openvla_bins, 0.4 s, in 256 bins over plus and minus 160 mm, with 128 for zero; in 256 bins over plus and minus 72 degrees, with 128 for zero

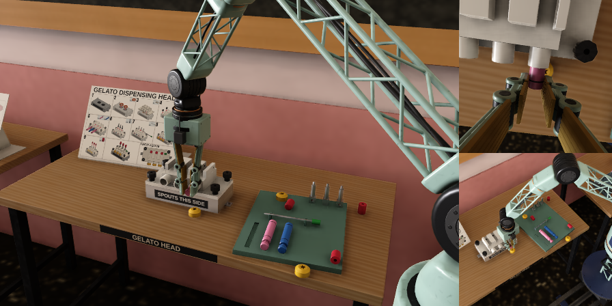R -129 108 1410, -2 92 39, 93 17 -34, 22. Base. Camera 765, 2 -92 -40

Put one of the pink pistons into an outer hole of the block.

131 125 134 128 128 128 53 128 128 128
